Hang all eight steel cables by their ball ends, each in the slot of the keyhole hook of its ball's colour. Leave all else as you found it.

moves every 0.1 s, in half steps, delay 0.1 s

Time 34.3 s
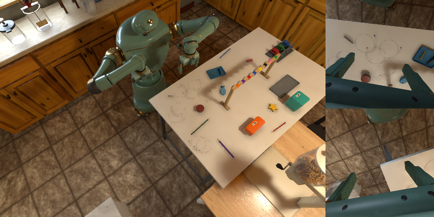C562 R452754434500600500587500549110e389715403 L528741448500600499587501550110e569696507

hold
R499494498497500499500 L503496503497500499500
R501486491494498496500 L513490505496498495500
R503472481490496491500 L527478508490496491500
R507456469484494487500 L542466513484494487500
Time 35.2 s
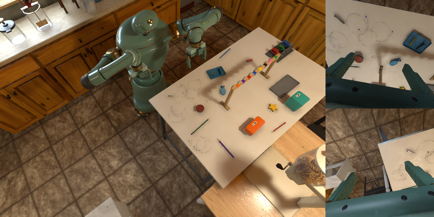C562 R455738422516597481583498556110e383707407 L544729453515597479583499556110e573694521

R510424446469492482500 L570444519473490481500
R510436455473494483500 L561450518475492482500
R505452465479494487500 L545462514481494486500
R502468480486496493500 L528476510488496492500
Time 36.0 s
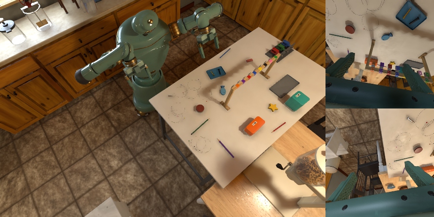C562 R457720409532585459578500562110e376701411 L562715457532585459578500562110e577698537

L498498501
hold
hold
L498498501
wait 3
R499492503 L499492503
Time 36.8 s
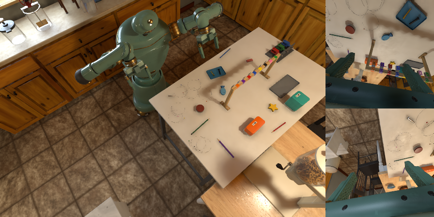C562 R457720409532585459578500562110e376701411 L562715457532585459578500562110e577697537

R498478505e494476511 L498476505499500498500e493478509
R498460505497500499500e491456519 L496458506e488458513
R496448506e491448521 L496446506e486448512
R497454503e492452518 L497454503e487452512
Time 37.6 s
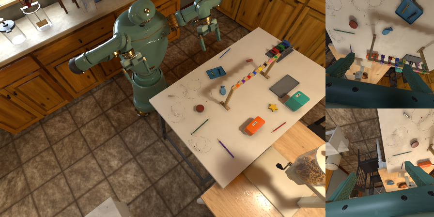C562 R457704409533585458578500562110e373686417 L562699458533585459578500562110e573682541

R501490497503500501500e496478506 L501490497e498478505
L501500497501500502500
R499500498
hold
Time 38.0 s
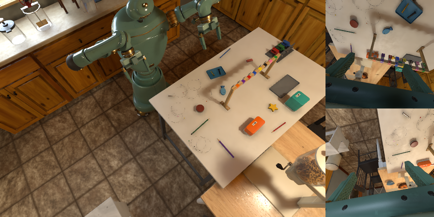C562 R457703409532586459578500562110e373681419 L562697458533585459578500562110e572676541

R499496503
L498498501500500500460
R494500496501504497500 L498506496499496503460
R487502488503510497500 L498516490499488507460
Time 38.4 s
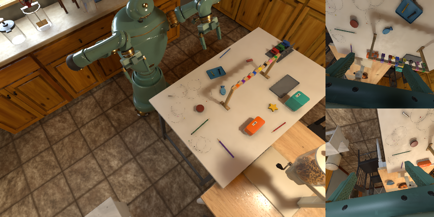C562 R457702409532585459579500562110e373681419 L562697457532586459578500563096e572676541

R474506478506518493500 L498532479498476516460
R462510466509526490500 L496550469499466524460
R451516455513534488500 L496568458499454529472
R443518450514540486500 L497578450500446532500
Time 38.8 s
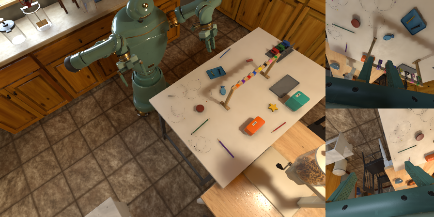C562 R451704403531586459587491548110e368684419 L561707452528590465562511578016e571677537

R439518447514542486500 L496582448501442534500
R439518445512544487500 L494582448502438532500
R439518447511544485500 L496582448505438528500
R439516447511542485500 L496582448507438527500
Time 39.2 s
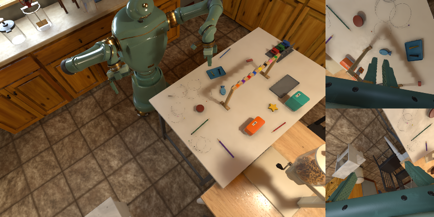C562 R438709391527587458596477516110e359691421 L561725440518596479517518597013e570678524

R446514453510538487500 L496582448508436525500
R455512460509532490500 L498584449509436522500
R470508474506522493500 L506590452508444518500
R481506484502514495500 L512594456506454515500
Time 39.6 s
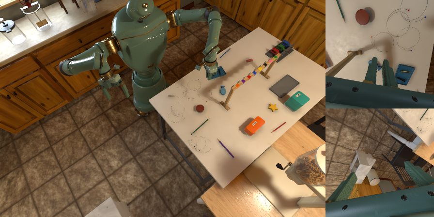C562 R427712381525587458594468490110e352697424 L560742430508599491473511596013e565683507

R491502493501508497500 L522598465506464508500
L532600472504474505500
L534596477502484504500
L534586482501490502500
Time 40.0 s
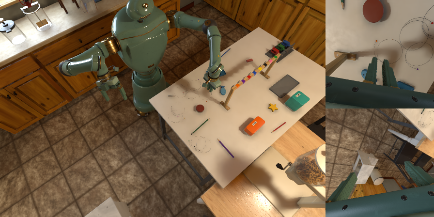C562 R425713379524588458593466483110e351698424 L566767421501600499445502583013e561697494

R499498503 L525562488501494502500
L515538494
L507516497497498499500
hold
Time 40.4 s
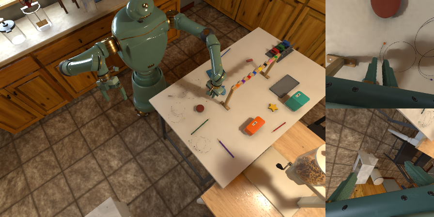C562 R425712379524588458593466483110e351698424 L570780419500600500441500581013e559708489

hold
L501498502
hold
hold
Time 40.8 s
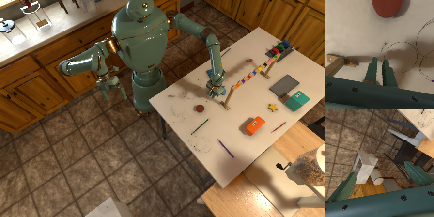C562 R425712379524588458593466483110e351698424 L570780419500600499441501581013e559708489

R499498503
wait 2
R501498502 L498498501500510500500
L497498503500524500500
L494498507500542500500
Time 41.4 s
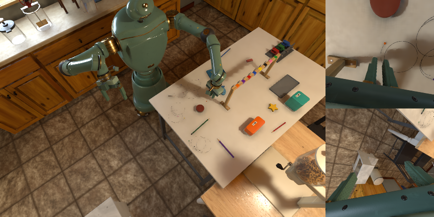C562 R425712379524588458593466483110e351698424 L570779419500600499446501584013e559708489

L491498510502562499500
L488496513502580499500e510498513
L485496517500594500500
L485494517500598500500
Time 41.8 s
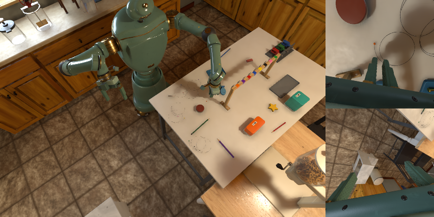C562 R425712379524588458593466483110e351698424 L568779421500600500495500600013e561708491

L487496516500600500500
L486496514500600500500
L485496515500600500500
L485496515500600500500e510506513
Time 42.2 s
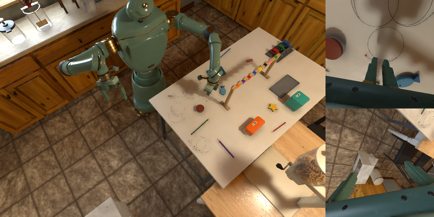C562 R425712379524588458593466483110e351698424 L565778424500600499566500575013e565710496

L486496514500600500500
L486496514499600498500
L485498517501600497500
L487496516502598499500
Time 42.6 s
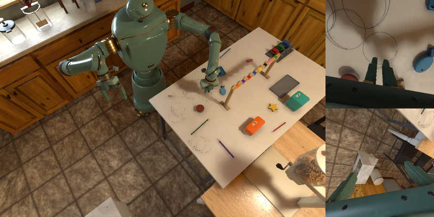C562 R425712379524588458593466483110e351697425 L562778427500600499599500517013e568713499

L485496515500600500500
L485496515500600500500
L487496516502600499500
L486494514502600499500e506508508
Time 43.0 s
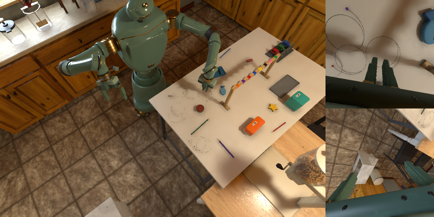C562 R425712379524588458593466483110e351697425 L559777431500600500577499436013e570717502

L485496515500600500500
L485496515500600500500
L485496517500600500500
L487496516500600500500
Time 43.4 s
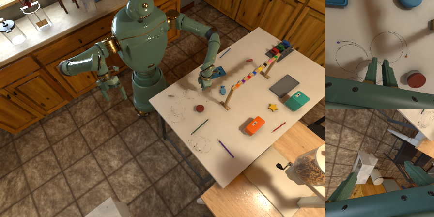C562 R425712379524587458593466483110e351698424 L556776434500600500510500400013e571720504

L486496514500600500500
L486496514500600500500
L485496515500600500500
L485496515500598500500
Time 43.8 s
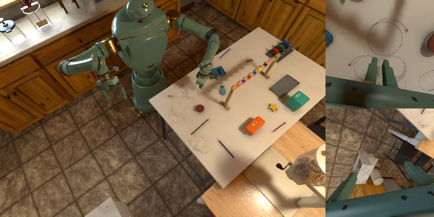C562 R425712379524588458593466483110e351698424 L553775437500600500437500422013e572724506

L486498514502598499500
L488504513502596499500
L491510510500592500500
L494520507500580500500
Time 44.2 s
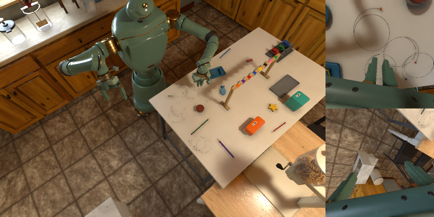C562 R425712379524588458593466483110e351698424 L550776440500600500401500486013e572728507

L497526503500566500500
L498522501500546500500
L500514500500528500500
L498506501
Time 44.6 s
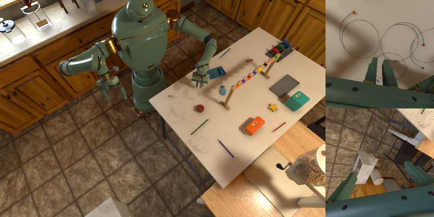C562 R425712379524588458593466483110e351698424 L550780440500600500404500529013e571735508

L499502503500502500500
hold
hold
L502498499500490500500
L503498497500478500500
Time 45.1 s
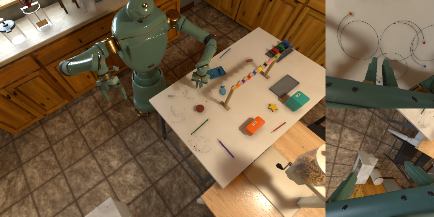C562 R425712379524588458593466483110e351698424 L549781440500600500405500533013e571736508

L504498494500458500500
L506496493500436500500
L509494490498418501500
L510494487500406500500
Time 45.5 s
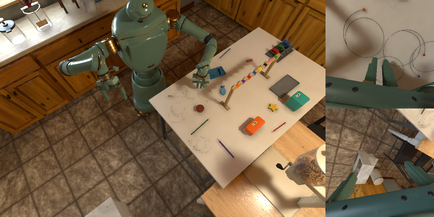C562 R425712379524588458593466483110e351698424 L551781439500600501400500501013e571734507

L512494487500402500500
L512494487500400500500
L513494488500398500500
L513494488500400500500
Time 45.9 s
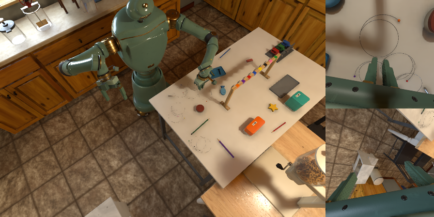C562 R425712379524588458593466483110e351698424 L553780436500600500426500433013e571728506

L512494487500400500500
L512496487500400500500
L512496487500400500500
L510494487500398500500
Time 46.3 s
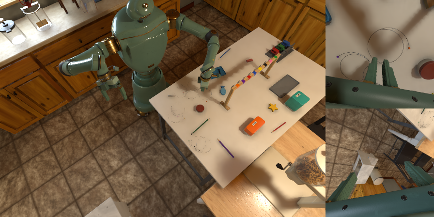C562 R425712379524588458593466483110e351698424 L556779433500600500494500400013e571724504

L510494487500398500500
L513494488500400500500
L513494488500400500500
L512494487500400500500
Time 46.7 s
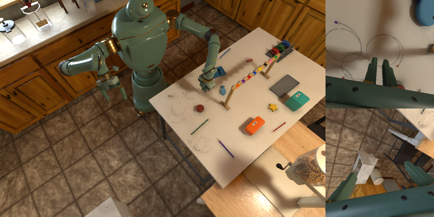C562 R425712379524588458593466483110e351698424 L558778430499600500559500419013e570719501

L512494487500400500500
L512494487502400499500
L512494487500400500500
L510496487500400500500
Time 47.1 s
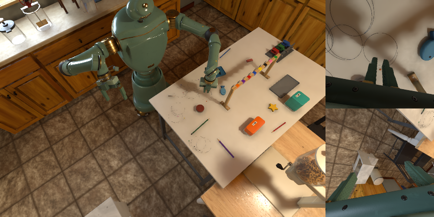C562 R425712379524588458593466483110e351698424 L561777427500600500600500493013e568715498

L513494488500398500500
L512494487500398500500
L512494487500400500500e487478488
L510494487500400500500e485478485
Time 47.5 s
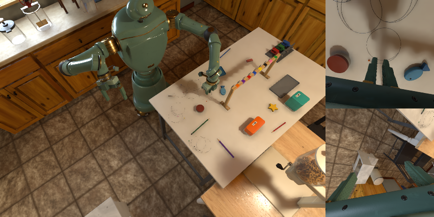C562 R425712379524588458593466483110e351698424 L564776424500600500576500565013e565712495

L512494487500400500500e486484486
L512498487500402500500e485488485
L513502488500404500500
L511506491500408500500
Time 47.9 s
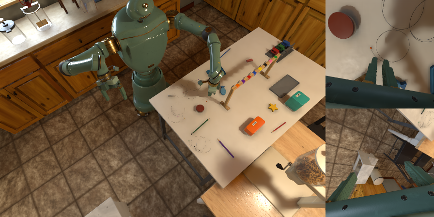C562 R425712379524588458593466483110e351698424 L567776420500600500509500600013e562708492

L512516493500420500500
L512522493500432500500
L509520496500452500500
L504514498500472500500
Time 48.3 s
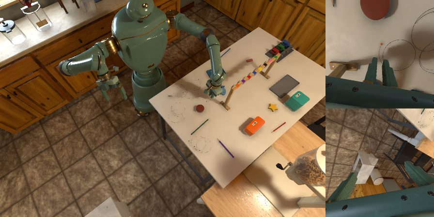C562 R425712379524587458593466483110e351698424 L569779418499600500448499586013e559709488

L502504499499488498500
hold
L501498502
hold
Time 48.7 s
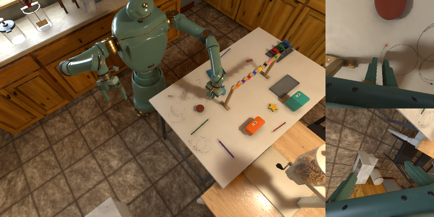C562 R425712379524588458593466483110e351698424 L570781418500600500438500578013e558710488

hold
hold
L496510500
L492522497498502501500
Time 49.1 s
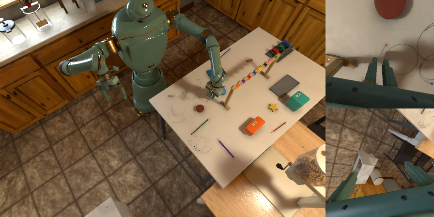C562 R425712379524588458593466483110e351698424 L570781418500600500438500578013e558710488

L491528495
L491528495500502500500
L492524497
L496516500
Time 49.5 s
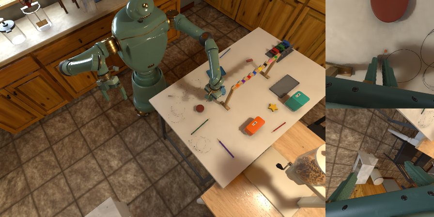C562 R425712379524588458593466483110e351698424 L568787417500600500439500579013e557713487

L499508503
L501502502
hold
hold
hold
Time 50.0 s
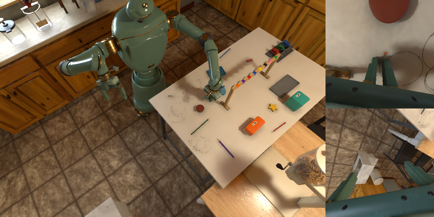C562 R425712379524588458593466483110e351698424 L568789417500600500439500579013e557715486

hold
L500502500
L500504500
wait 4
L500504500500500500497
hold
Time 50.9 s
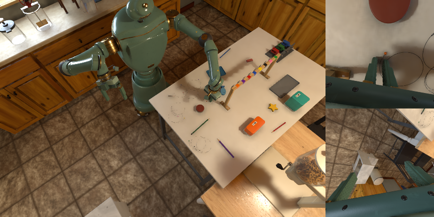C562 R425712379524587458593466483110e351698424 L568789417500600500439500579013e557715486

hold
L500502500500500500497
hold
L499504503500500500497
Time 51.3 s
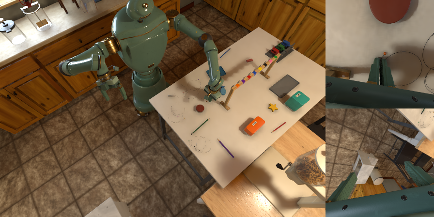C562 R425712379524587458593466483110e351698424 L568789417500600500439500579004e556715486

hold
hold
hold
hold
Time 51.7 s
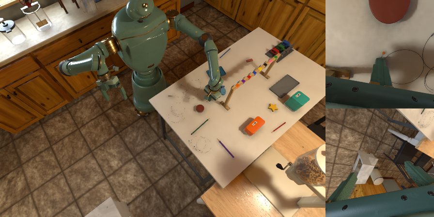C562 R425712379524587458593466483110e351698424 L568789417500600500439500579000e557715486

hold
L501496502500502500500
L499484503
L496468506497504499500
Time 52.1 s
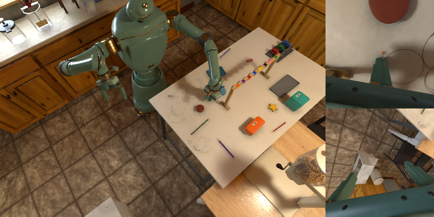C562 R425712379524588458593466483110e351698424 L568789417500600500439500580000e557715486

L492450508495508498500e517456521
L489432511494514496500
L486418514493518494500
L485408517492522492500
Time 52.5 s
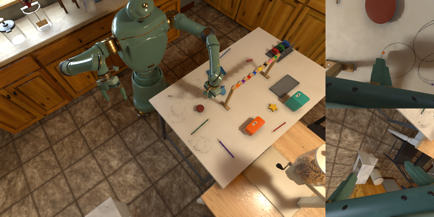C562 R425712379524588458593466483110e351698424 L566779418502600497445504583000e560706491

L485400517490528491500
L485396517489532489500
L485392517490536487500
L488388513489538483500
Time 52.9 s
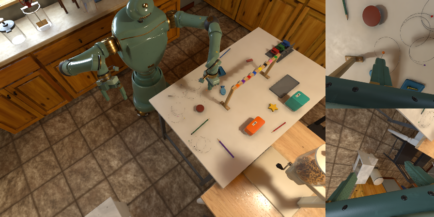C562 R425712379524588458593466483110e351698424 L564760421506599489460513591000e565693500

L489386511489538483500
L490388513491538482500e496450536
L490396513490536480500
L491410510492530482500
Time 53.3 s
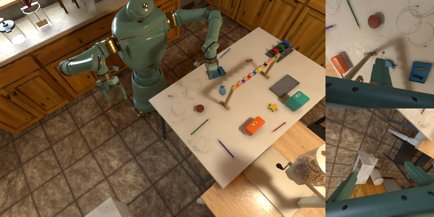C562 R425712379524588458593466483110e351698424 L561732424515596475494526596000e565682509

L492428508497524486500
L495452504496518491500
L497470503498510494500
L499486503498504496500
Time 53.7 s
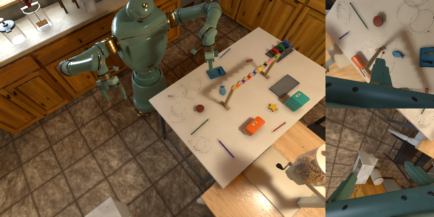C562 R425712379524588458593466483110e351698424 L559716425520592467516530594000e564676513

hold
hold
hold
hold
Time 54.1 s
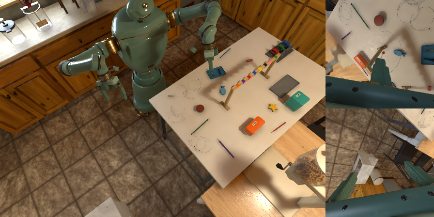C562 R425712379524588458593466483110e351698424 L559714425521592466518530594000e564676514

hold
hold
hold
hold
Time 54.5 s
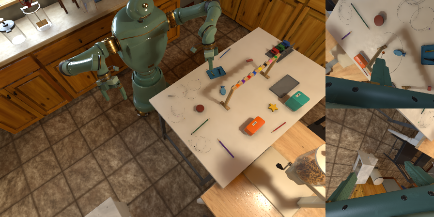C562 R425712379524588458593466483110e351698424 L559714425521592466518530594000e564676514

hold
hold
hold
hold
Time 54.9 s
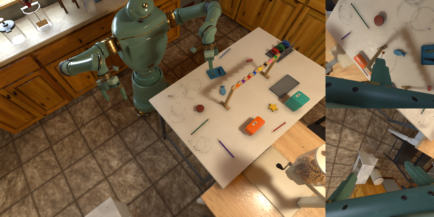C562 R425712379524588458593466483110e351698424 L559714425521592466518530594000e564676514

hold
L501498502502504499500
L502498504503512497500
L502500506505522491500
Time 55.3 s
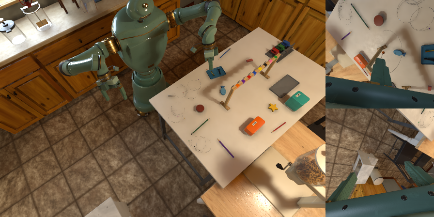C562 R425712379524588458593466483110e351698424 L559714426521592466518530594000e564676514

L505502507505530487500
L506502508508540484500
L506502510511550480500
L510502513514560477500
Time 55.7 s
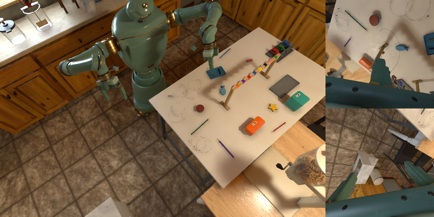C562 R425712379524588458593466483110e351698424 L560715427521592466543522588000e566678514

L511504515515566474500
L511504515515568472500
L508504514516568472500
L508502514516570472500
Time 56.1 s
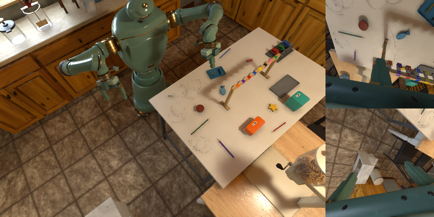C562 R425712379524588458593466483110e351698424 L563716430522591465582502558000e569682517

L511504515516570472500
L511504515516570472500
L511504515518568471500
L510504513518568471500
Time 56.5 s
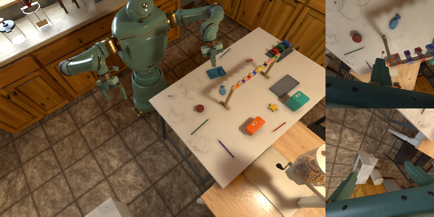C562 R425712379524588458593466483110e351698424 L565716432524591465597480513000e572687519

L510502513518570471500
L511504515518570471500
L511504515518568471500
L511502515518568471500
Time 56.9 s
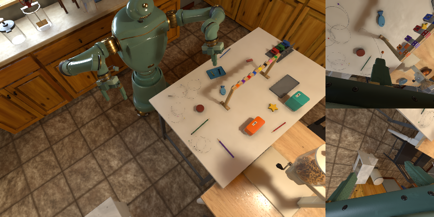C562 R425712379524588458593466483110e351698424 L567718436525590464579460453000e575692520

L510504513518568469500
L510504513518568469500
L510504513520568470500
L511508511520566470500e506514508
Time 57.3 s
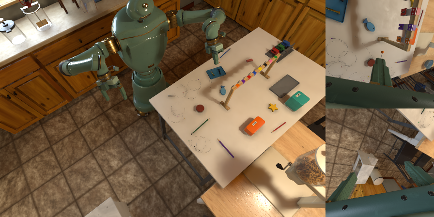C562 R425712379524588458593466483110e351698424 L570718439527589463533455417000e577697522

L514514507518562471500
L517522499515558474500
L520528490514552477500
L523536482513544479500
